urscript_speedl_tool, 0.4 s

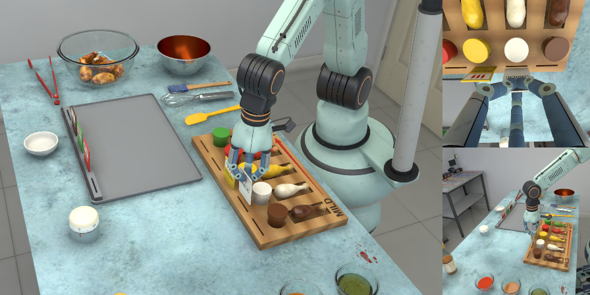R 111 761 900, -1 100 -2, -13 -2 -99, 0, tips 0 -6 146, 6 4 146, -9 6 147. Base. Camera 871, 4 61 79, 100 -7 0

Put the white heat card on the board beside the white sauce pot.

speedl(in_tool([0.002, -0.003, 0.019, -0.07, -0.11, 0.03]), a=5)
rq_move(250)
set_thumb([0.000, 0.000, 0.000])
set_index([0.000, 0.000, 0.000])
set_middle([0.000, 0.000, 0.000])
set_base([0.000, 0.000, 0.000])
